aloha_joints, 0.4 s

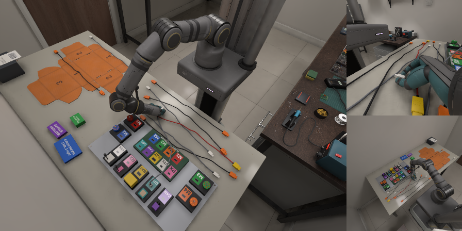R joints 11 69 0 69 23 95 -105, 379 -6 10, -71 -8 -70, -16 99 5, 2, tips 16 29 103, 14 49 103, 5 36 55. Torso joints 578. Base. Camera 747 357 696, -45 -36 -82, -67 74 5
[0.192, 1.213, -0.002, 1.208, 0.406, 1.666, -1.840, 0.02, 0.016, 0.029, 0.103, 0.014, 0.049, 0.103, 0.005, 0.036, 0.055, 0.578, 0.000, 0.000, 0.000]

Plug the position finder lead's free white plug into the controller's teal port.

[0.313, 1.261, 0.040, 1.145, 0.497, 1.785, -1.863, 0.02, 0.016, 0.029, 0.103, 0.014, 0.049, 0.103, 0.005, 0.036, 0.055, 0.578, 0.000, 0.000, 0.000]
